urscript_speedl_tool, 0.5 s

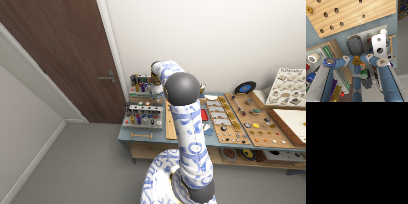R 27 545 519, 1 100 1, -77 1 -63, 19, tips 0 -18 146, 15 9 146, -15 9 146. Base. Head 3 48. Camera 1612, 0 74 67, 100 0 0

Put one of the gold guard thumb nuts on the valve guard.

speedl(in_tool([-0.096, 0.199, -0.039, -0.01, 0.00, -0.69]), a=5)
rq_move(247)
set_thumb([0.000, 0.003, 0.000])
set_index([-0.002, 0.002, 0.001])
set_middle([0.000, 0.000, 0.000])
set_base([0.000, 0.000, 0.000])
set_head([0.00, 0.00])
